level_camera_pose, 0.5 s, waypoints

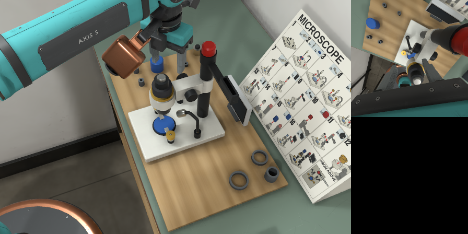R -23 620 598, 1 100 -1, 86 -1 -51, 62. Camera 864, -1 82 57, 100 1 0
R494655399501600499586499449062

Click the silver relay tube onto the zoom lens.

R510672446500600500589500455054
